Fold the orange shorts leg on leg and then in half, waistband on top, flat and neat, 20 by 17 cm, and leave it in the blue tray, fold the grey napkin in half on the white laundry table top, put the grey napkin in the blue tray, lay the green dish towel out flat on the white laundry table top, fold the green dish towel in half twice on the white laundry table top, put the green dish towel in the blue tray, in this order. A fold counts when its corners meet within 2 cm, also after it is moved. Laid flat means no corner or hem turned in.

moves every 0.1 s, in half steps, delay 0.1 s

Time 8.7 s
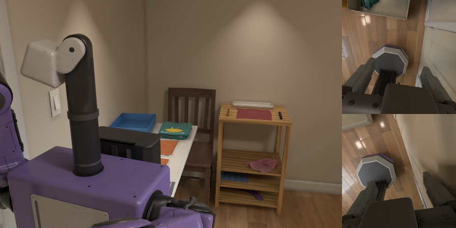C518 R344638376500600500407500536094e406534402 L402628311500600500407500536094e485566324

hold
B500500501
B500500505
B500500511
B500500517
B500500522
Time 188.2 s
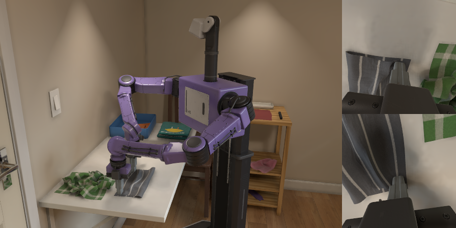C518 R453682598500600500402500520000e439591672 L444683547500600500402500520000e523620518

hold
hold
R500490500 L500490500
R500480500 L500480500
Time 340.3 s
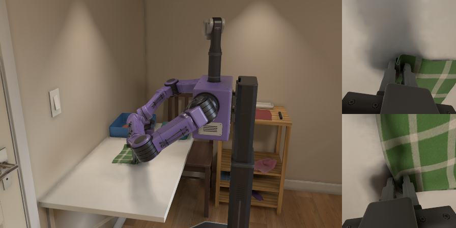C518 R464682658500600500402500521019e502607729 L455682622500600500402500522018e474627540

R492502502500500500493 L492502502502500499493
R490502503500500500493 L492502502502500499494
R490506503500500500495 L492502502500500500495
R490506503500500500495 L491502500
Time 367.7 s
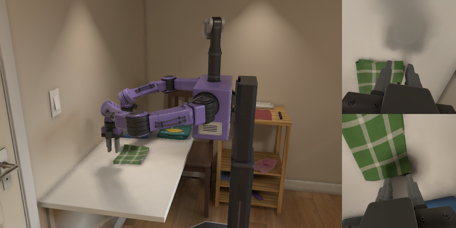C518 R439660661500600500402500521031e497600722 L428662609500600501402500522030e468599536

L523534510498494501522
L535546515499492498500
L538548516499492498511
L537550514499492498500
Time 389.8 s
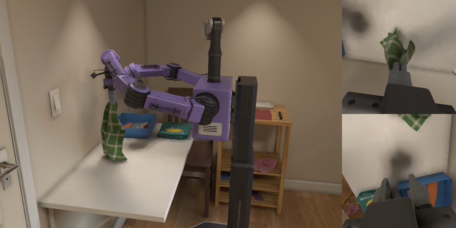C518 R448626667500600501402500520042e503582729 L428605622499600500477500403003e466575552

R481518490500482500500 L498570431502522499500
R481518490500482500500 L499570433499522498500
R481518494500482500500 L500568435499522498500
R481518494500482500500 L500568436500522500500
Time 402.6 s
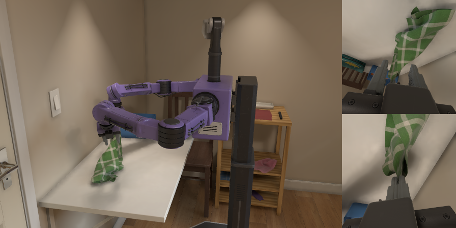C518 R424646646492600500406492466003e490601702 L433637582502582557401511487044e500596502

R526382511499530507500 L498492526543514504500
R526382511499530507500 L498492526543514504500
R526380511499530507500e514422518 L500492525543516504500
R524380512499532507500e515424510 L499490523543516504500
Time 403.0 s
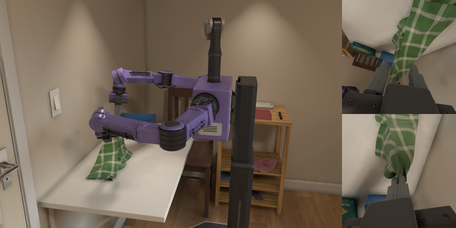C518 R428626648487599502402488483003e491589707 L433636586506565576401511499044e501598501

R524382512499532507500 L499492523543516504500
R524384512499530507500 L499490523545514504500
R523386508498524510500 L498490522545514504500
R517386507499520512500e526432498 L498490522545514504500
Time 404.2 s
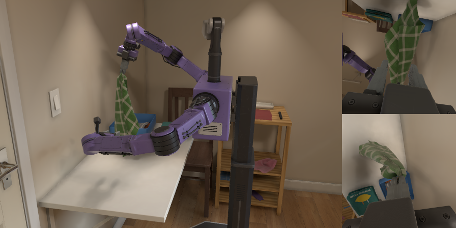C518 R437569652468594507408467519003e503554705 L432632594521517596402500521044e494604506

R501490502501502502500
hold
hold
hold
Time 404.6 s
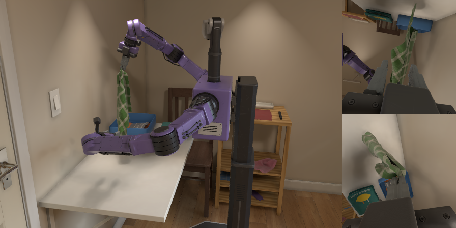C518 R437566652467594508408466520003e505552704 L432632594521517596402500521044e494604506

R500500500
hold
hold
hold
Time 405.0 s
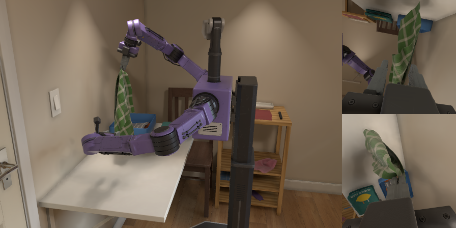C518 R437566652467594508408466520003e505552704 L432632594521517596402500521044e494604506

hold
hold
hold
hold
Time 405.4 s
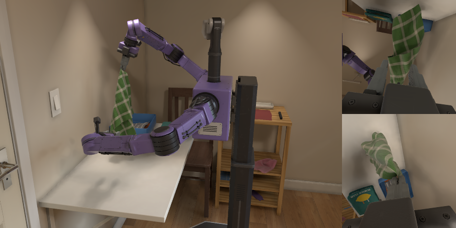C518 R437566652467594508408466520003e505552704 L432632594521517596402500521044e494604506

hold
hold
hold
hold
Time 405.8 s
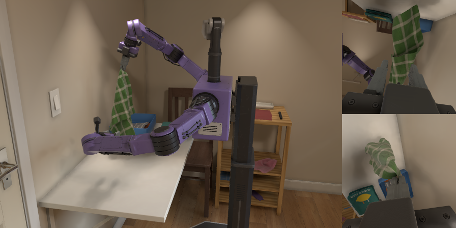C518 R437566652467594508408466520003e505552704 L432632594521517596402500521044e494604506

hold
hold
hold
hold
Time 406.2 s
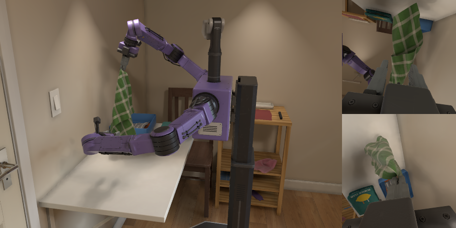C518 R437566652467594508408466520003e505552704 L432632594521517596402500521044e494604506

hold
hold
hold
hold
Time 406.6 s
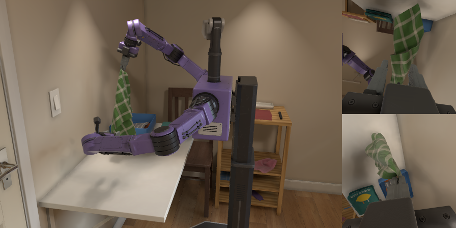C518 R437566652467594508408466520003e505552704 L432632594521517596402500521044e494604506

hold
hold
hold
hold
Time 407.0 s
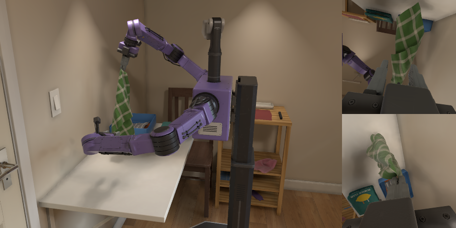C518 R437566652467594508408466520003e505552704 L432632594521517596402500521044e494604506

hold
hold
hold
hold
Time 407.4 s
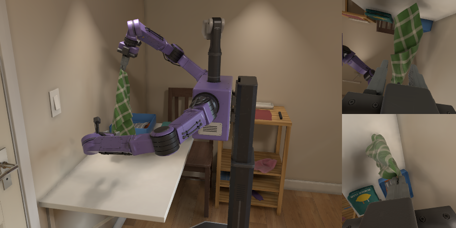C518 R437566652467594508408466520003e505552704 L432632594521517596402500521044e494604506

hold
hold
hold
hold
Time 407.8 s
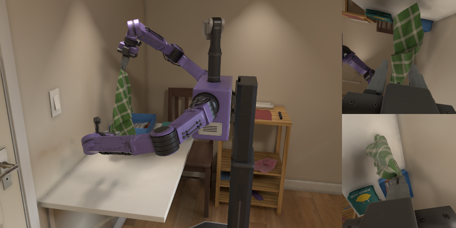C518 R437566652467594508408466520003e505552704 L432632594521517596402500521044e494604506

hold
hold
hold
hold
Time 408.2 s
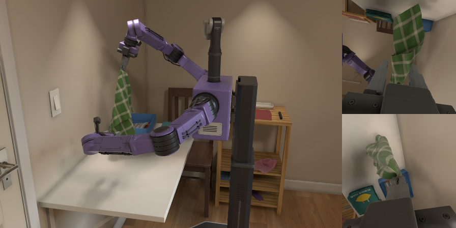C518 R437566652467594508408466520003e505552704 L432632594521517596402500521044e494604506

hold
hold
hold
hold
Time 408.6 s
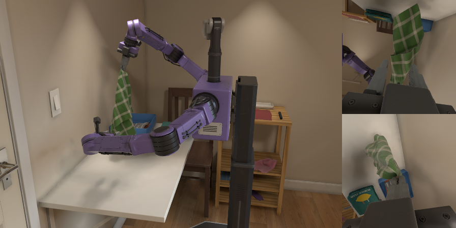C518 R437566652467594508408466520003e505552704 L432632594521517596402500521044e494604506

hold
hold
hold
hold
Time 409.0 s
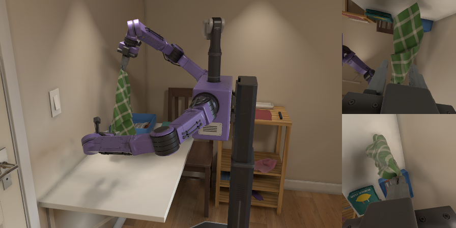C518 R437566652467594508408466520003e505552704 L432632594521517596402500521044e494604506

hold
hold
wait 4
R500500500495514503500 L501498506500498500500
R500500500488530504500 L503496510
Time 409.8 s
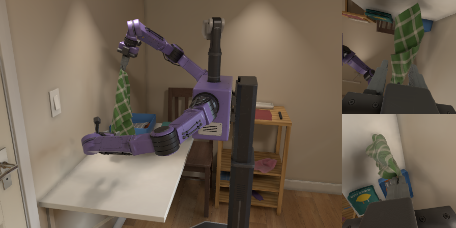C518 R437566652467594508408466520003e505552704 L432632594521517596402500521044e494604506

R501498502486542503500 L503494514500496500500
R501498502484544504500e508490498 L504494516500494500500
R500498500484544504500 L504492516500492500500
R500500500484544504500 L504494516500492500500
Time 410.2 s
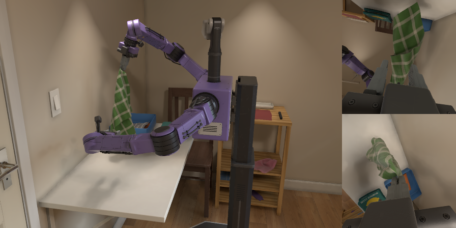C518 R437566652467594508415466540003e507550704 L432631596519517597402500519044e495604506

R500500500484544504500 L503494514500492500500
R500498500484544504500 L503494514500494500500
R500500500484546504500 L503494514500494500500
R500498500483546502500e508490498 L504494516500494500500
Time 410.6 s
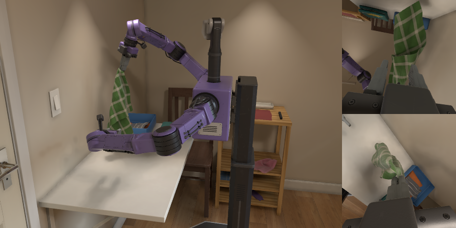C518 R437566652467594508429469563003e508548703 L433631599515517597401500515044e496604505

R500500500483544502500 L502494517500494500500
R500498500484544504500 L504494516500494500500
R501500502484544504500 L503494514500494500500
R501500502484544504500 L503492514500492500500
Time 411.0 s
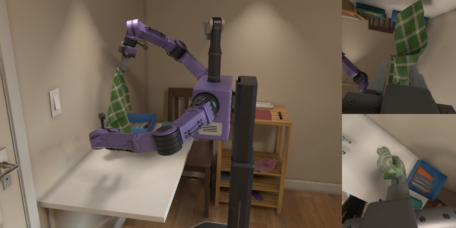C518 R437566652467594508446475581003e510546703 L433630601512517598401500512044e497603504

R502500499484544504500 L503492514500492500500
R500498500484544504500e509492495 L504492516500494500500
R500500500484544504500 L504494516500494500500
R500498500484544504500 L502494517500494500500
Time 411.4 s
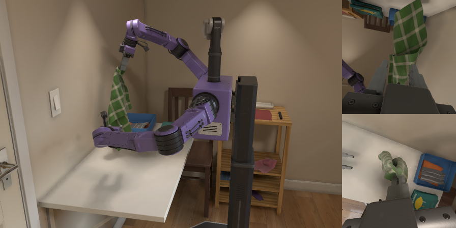C518 R437566652467594508473483595003e512544702 L434628604507517598400500507044e498603504

R500500500484544504500 L502494517500494500500
R500500500484544504500 L503494514500494500500
R500500500484546504500e508492494 L505494513500494500500
R500500500483546502500 L503494514500492500500
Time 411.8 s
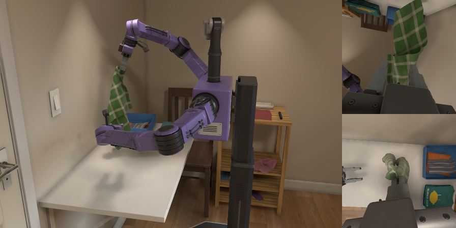C518 R437566652467594507499492600002e514542701 L434627607504517598400500504044e498602503

R500498500483544502500 L503494514500492500500
R500498500484544504500 L504492516502492499500
R501498502484544504500 L503492514500494500500
R501500502484544504500 L504494516500494500500
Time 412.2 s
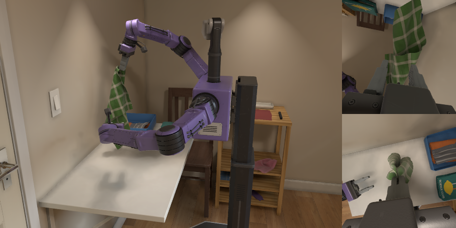C518 R437566652467594507526502597002e515540700 L435626609499517599400500499044e499602503

R501500502484544504500e510490497 L501494515500494500500
R500500500484544504500 L504494516500494500500
R500500500486544503500 L504494516500494500500
R500500500486544503500 L503494514500494500500
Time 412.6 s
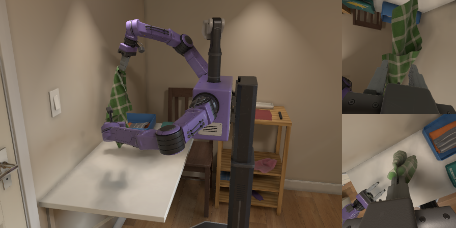C518 R437566652467594507550511586002e517538699 L435625612496517598400500496044e499602503

R500500500484544504500e507492492 L503494514500492500500
R500498500484546504500 L503492514
R500498500484546504500 L503494514500492500500
R500498500484544504500 L504494516500494500500
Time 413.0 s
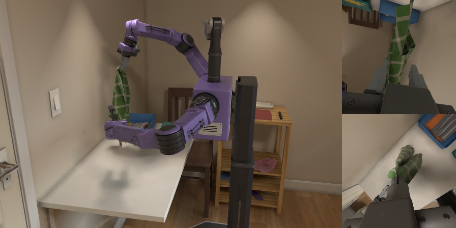C518 R437566652467594507570519569002e519537698 L436624614492517598400500492044e500602503

R500500500484544504500 L504494516500492500500
R500500500486542503500e508494494 L503494514
R500500500489530501500 L503494510500496500500
hold
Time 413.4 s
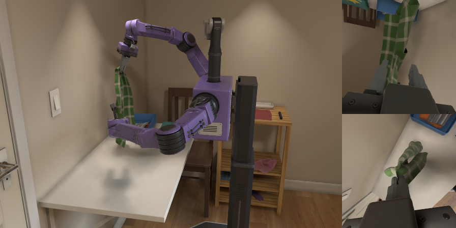C518 R437566652467594507585526546002e521535696 L436623617488517598401500488044e500601503

hold
L500500500
hold
hold
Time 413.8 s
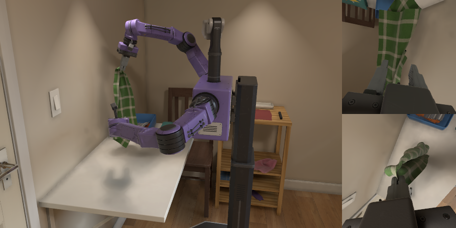C518 R437566652467594507588527540002e521535695 L436623617487517598401501487044e500601503

hold
hold
hold
hold
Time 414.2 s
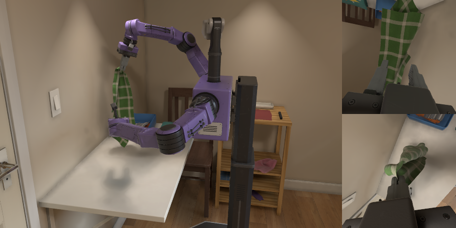C518 R437566652467594507588527540002e521535695 L436623617487517598401501487044e500601503

hold
hold
hold
hold
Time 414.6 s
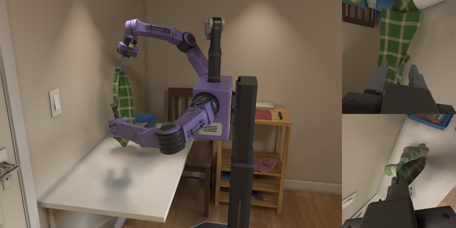C518 R437566652467594507588527540002e521535695 L436623617487517598401501487044e500601503

hold
hold
hold
hold
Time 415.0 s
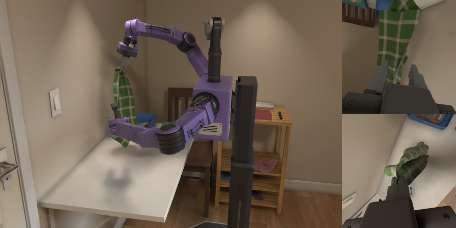C518 R437566652467594507588527540002e521535695 L436623617487517598401501487044e500601503

hold
hold
hold
hold
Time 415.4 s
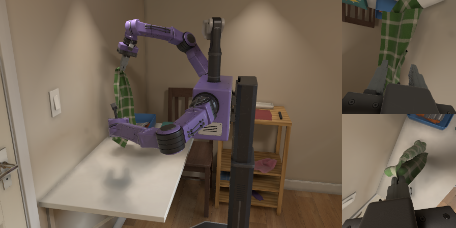C518 R437566652467594507588527540002e521535695 L436623617487517598401501487044e500601503

hold
hold
hold
hold
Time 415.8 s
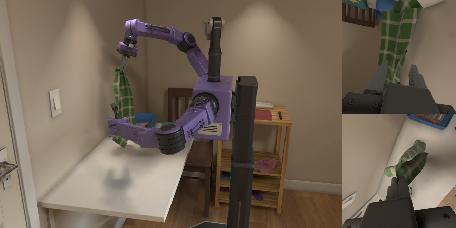C518 R437566652467594507588527540002e521535695 L436623617487517598401501487044e500601503

hold
hold
hold
hold
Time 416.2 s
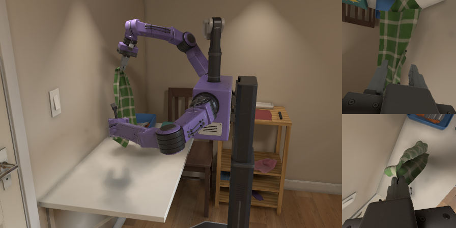C518 R437566652467594507588527540002e521535695 L436623617487517598401501487044e500601503

hold
hold
hold
hold
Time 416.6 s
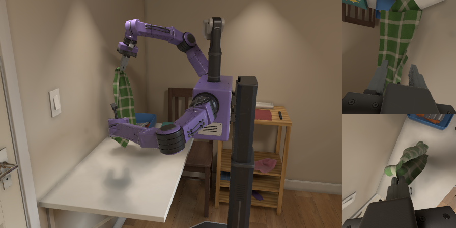C518 R437566652467594507588527540002e521535695 L436623617487517598401501487044e500601503

hold
hold
L498500505501502502500
L486494521501514506500
L471490540500526513500e438524542
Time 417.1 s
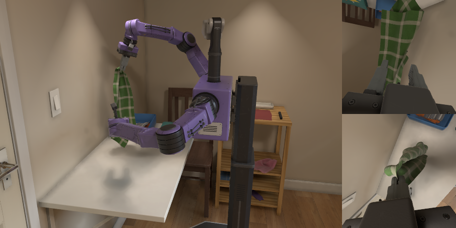C518 R437566652467594507588527540002e521535695 L436623617488517598401500487044e499601503

L458484554499536516500
L453484561500540518500
L453482561500542518500
L457482559500540518500
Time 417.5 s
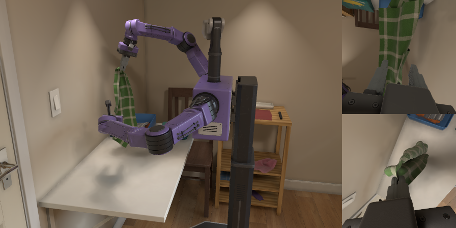C518 R437566652467594507587527540002e521535695 L430621625504516599400492505044e487605512

L457482559500540518500
L460486557500538518497
L475492556500528513500
L497502554
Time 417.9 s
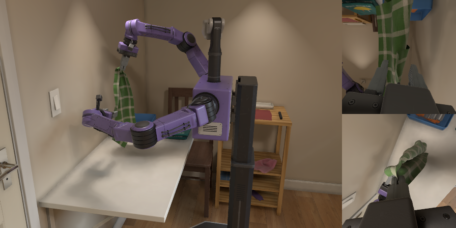C518 R437566652467594507587528540002e521535695 L423618635526518595406482529041e473606529

L511506551
L516510548500498500495
L518510547
L516510548
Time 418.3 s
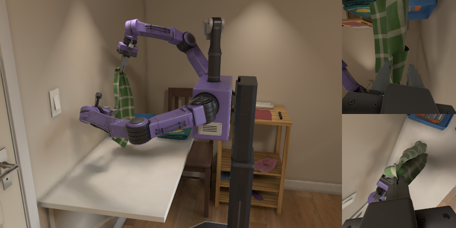C518 R437566652467594507588527540002e521535695 L423619644532519593409479535036e468607537

L511506535
hold
hold
hold
